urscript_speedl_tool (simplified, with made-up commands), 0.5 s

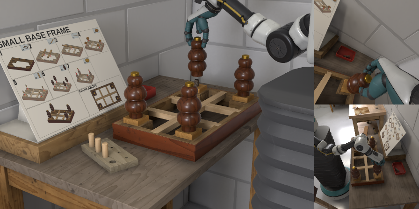R 137 342 1587, 0 100 0, -67 0 74, 40, tips 15 16 124, 24 71 126, 6 71 125, -9 41 58, -21 40 52. Base. Camera 566, 0 34 94, 100 1 0

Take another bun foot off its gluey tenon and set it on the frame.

speedl(in_tool([0.003, 0.000, -0.003, 0.00, 0.00, 0.00]), a=5)
rq_move(188)
set_thumb([0.000, 0.000, 0.000])
set_index([0.000, 0.000, 0.000])
set_middle([0.000, 0.000, 0.000])
set_ring([-0.002, 0.001, -0.001])
set_little([-0.001, 0.002, -0.001])
set_base([0.000, 0.000, 0.000])
